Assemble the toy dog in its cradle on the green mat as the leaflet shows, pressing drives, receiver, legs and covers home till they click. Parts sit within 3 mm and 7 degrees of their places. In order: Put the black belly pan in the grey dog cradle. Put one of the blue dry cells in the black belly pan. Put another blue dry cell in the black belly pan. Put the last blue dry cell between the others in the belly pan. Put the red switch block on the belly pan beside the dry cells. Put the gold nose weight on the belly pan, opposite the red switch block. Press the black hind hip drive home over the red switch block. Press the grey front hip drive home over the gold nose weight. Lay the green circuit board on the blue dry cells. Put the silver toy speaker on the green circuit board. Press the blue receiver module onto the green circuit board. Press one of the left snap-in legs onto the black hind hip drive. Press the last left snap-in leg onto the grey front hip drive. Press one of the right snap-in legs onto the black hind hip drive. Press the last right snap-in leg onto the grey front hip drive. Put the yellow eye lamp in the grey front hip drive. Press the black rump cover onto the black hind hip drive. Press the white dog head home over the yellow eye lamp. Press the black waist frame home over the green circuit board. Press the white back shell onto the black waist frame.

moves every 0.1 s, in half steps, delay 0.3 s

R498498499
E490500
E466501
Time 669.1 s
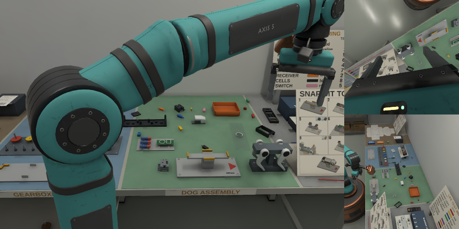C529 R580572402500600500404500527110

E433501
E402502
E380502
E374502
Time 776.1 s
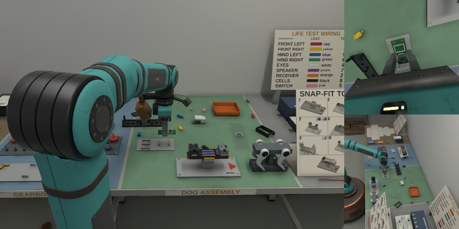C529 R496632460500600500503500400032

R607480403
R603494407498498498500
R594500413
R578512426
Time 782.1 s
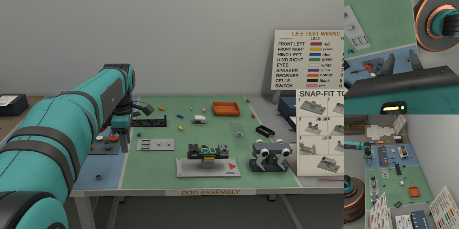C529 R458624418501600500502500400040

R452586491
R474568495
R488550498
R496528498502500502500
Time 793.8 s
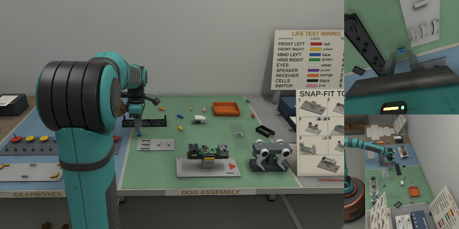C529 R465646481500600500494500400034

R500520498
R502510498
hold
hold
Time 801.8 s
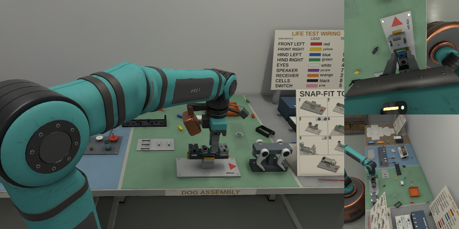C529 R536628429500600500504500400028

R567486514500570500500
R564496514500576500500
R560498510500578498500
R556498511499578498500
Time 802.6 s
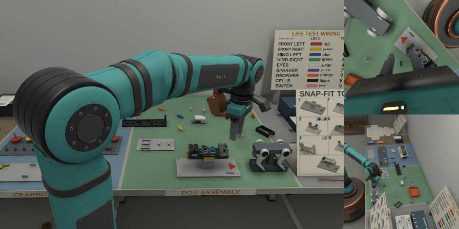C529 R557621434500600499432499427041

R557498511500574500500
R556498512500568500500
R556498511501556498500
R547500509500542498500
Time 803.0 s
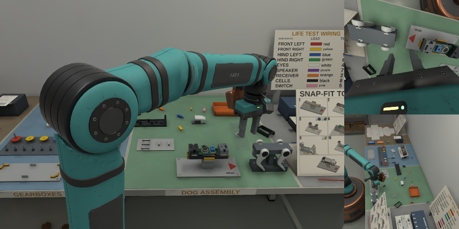C529 R568621436499600500406499467041

R533504507500526498500
R518510503
R506510500
hold
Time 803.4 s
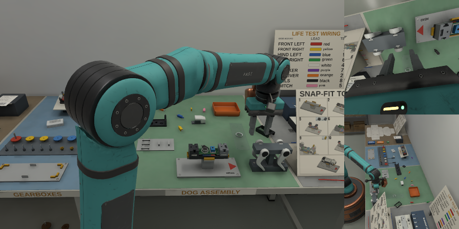C529 R577622438500600500400500496041

R498498498
hold
hold
hold
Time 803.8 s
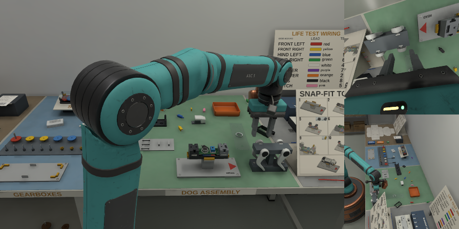C529 R578623438500600500400500497041

hold
R498506500500498500500
R498516500
R498532500
R496538500
R496536498
R498524498
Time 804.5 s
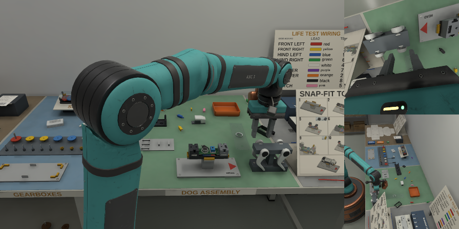C529 R578626438500600500400500497041

R498514498
hold
hold
hold
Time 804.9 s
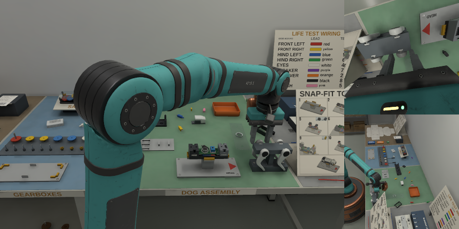C529 R578632438500600500400500497041

hold
hold
hold
R498496498500500500482
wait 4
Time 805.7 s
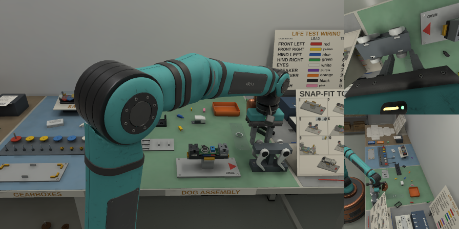C529 R578632438500600500400500497028

R498498500500498498495
hold
hold
R498496498500500500500
hold
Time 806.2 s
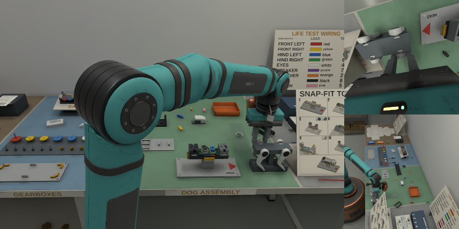C529 R578632438500600500400500496027

hold
R500484500
R500466500
R500436500
R498406498
R494378498
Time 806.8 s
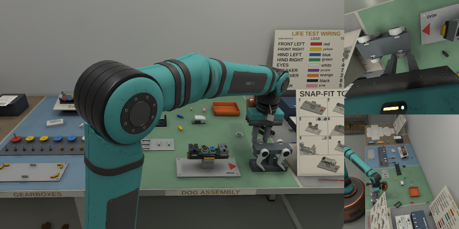C529 R578630439499600500400499496027

R480370497
R436400497
R388442495
R354476494
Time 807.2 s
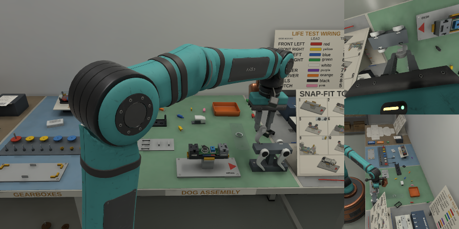C529 R577611438500600500400500496027

R344490492
R344498493
R342500493
R342504493500498502500
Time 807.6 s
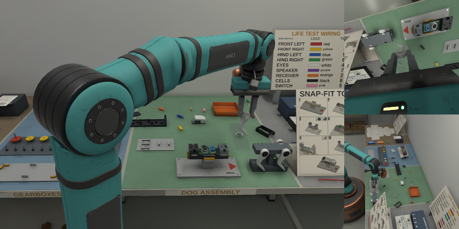C529 R555603438501600500400501496027

R350512492
R390548495
R434586497
R472602499
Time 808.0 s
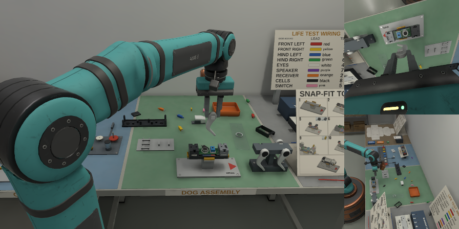C529 R527604437501600499400501495027

R490592497
R498566498
R498542498
R500520498
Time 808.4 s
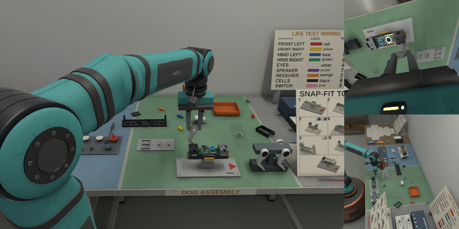C529 R519620436500600499400500495027

R498508498
hold
hold
hold
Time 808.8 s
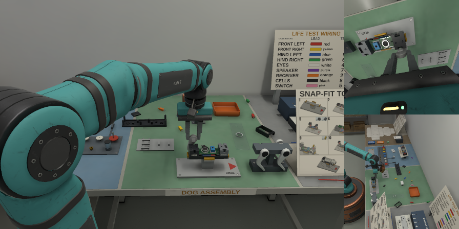C529 R519626436500600499400500495027

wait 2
R500502500500502500490
R502508500
R500512500
R500512498
R498512498
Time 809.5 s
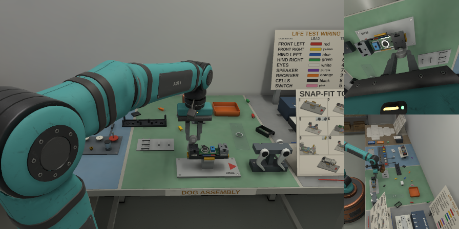C529 R519627437500600499400500496027

R500512498
R498514498
R500514498
R498514498
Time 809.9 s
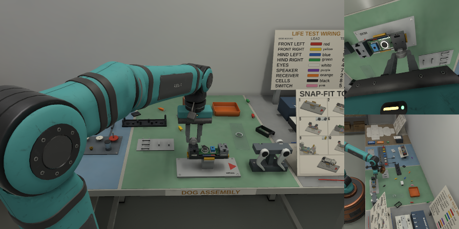C529 R519630437500600499400500496027

R500512498
R498512498
R500516498
R500518498
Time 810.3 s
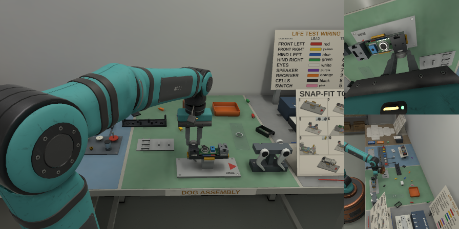C529 R519632437500600499400500496027

R500514498
R500504496
R500496496
R500494496
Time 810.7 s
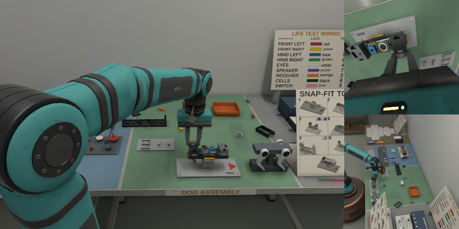C529 R519633437500600500400500496027

hold
hold
hold
R500496496498500498510
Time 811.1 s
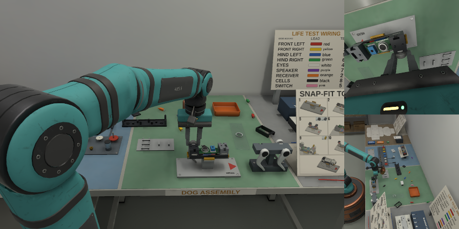C529 R519632437499600500400499496027

R500496496498500498509
hold
R498498500500500500500
hold
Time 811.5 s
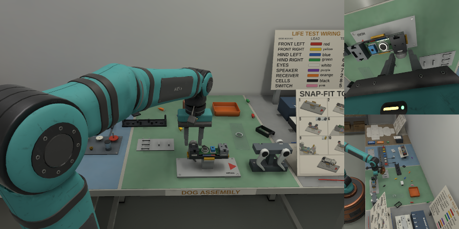C529 R519632436500600499400500496036

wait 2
R500484498500500500505
R502470498
R514446499
R534434499502500498500
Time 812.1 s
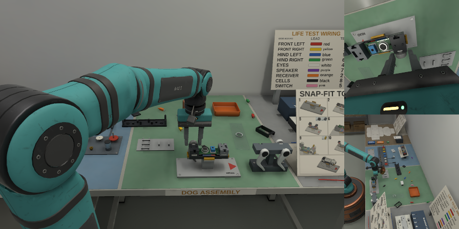C529 R519632437500600499400500496041

R576446501504502498500
R614470503508502496500
R640490504510502494500
R646496503512500492500
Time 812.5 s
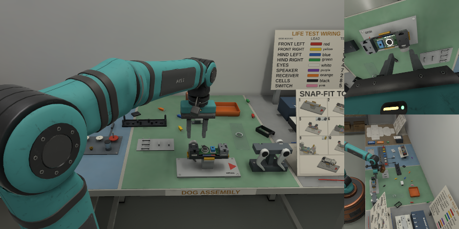C529 R525622437501600500400501496041

R648498503514500490500
R648496505516502490500
R648498505516502491500
R648498506514502490500
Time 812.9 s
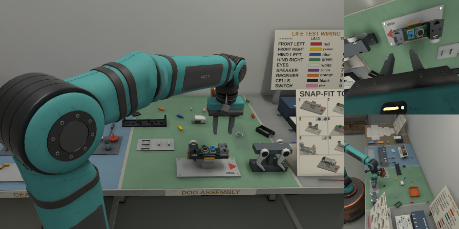C529 R551620438503600508400504497041

R642498505512500490500
R630498504510502490500
R610498502508500492500
R588498501506500494500
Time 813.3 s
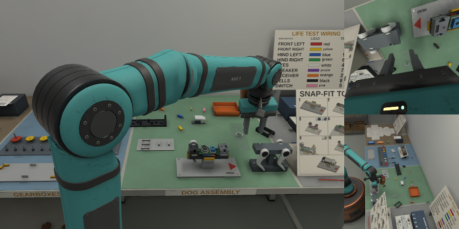C529 R578620439508598517400508499041

R556504500504500496500
R528512500
hold
hold
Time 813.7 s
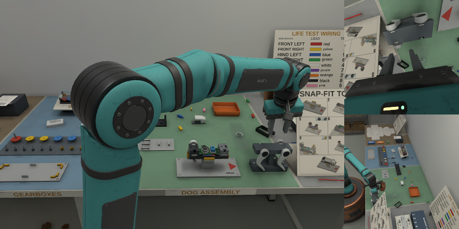C529 R595621440511597521401511499041

hold
hold
hold
hold
hold
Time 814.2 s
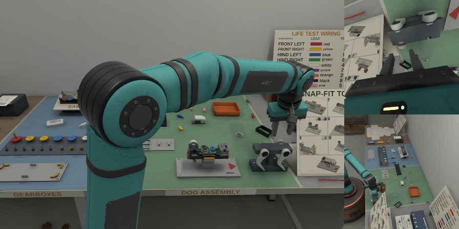C529 R596622440512597521401512500041

R498508500
R498518500
R496532500
R496538498500498500500
R496536498
R498526498
R498512498
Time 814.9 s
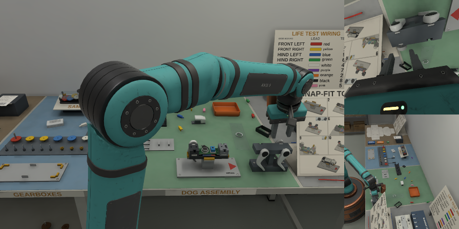C529 R596626440512597521401512499041

R498504498
hold
hold
hold
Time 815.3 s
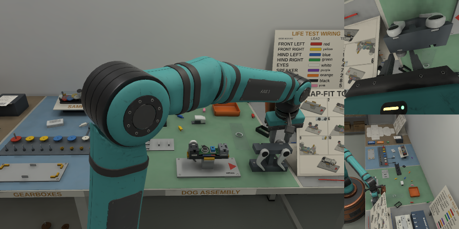C529 R596631440511597521401512499041

hold
hold
R498496500500500500483
hold
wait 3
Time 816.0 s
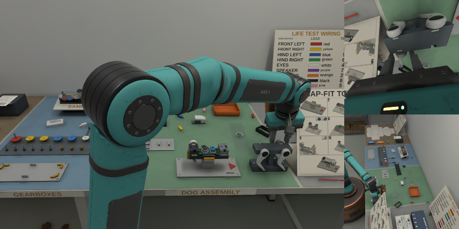C529 R596631440511597521401512499028

R498498498500500500494
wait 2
R498484498
R498468498
R498440498
R498414498
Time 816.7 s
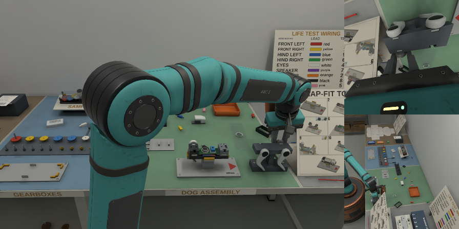C529 R596631440511597521401511499028

R498386500
R490372500
R452392497
R408426495
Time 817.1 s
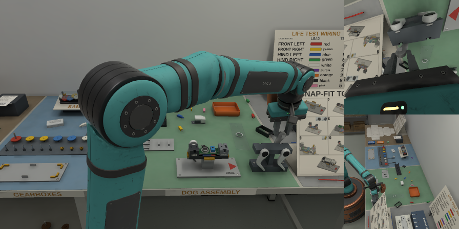C529 R596617440511597521401512499028

R370460494
R356482494
R352494494
R352500494
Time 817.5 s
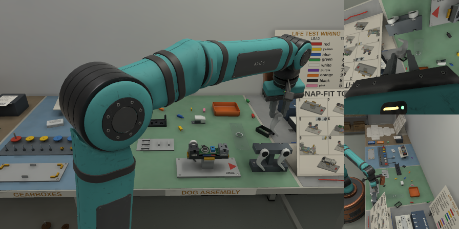C529 R583602439512597521401512499028

R352510494
R364526494
R406560497
R454590497
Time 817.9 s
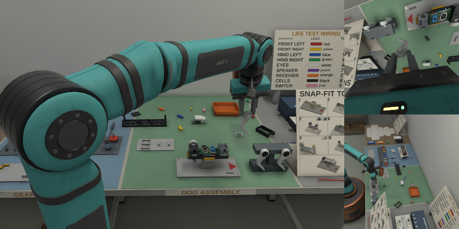C529 R556603438512597521401512499028

R488600500
R498586498
R498560498
R498538498
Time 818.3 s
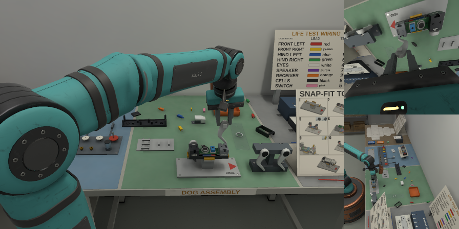C529 R545616438511597521401512499028

R498518498
hold
hold
hold
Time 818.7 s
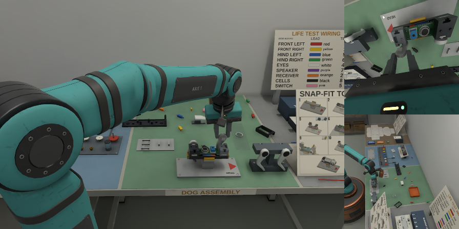C529 R545625438511597521401512499028

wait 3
R500504500500500500490
R500510500
R500512500
R498510500
R498510500
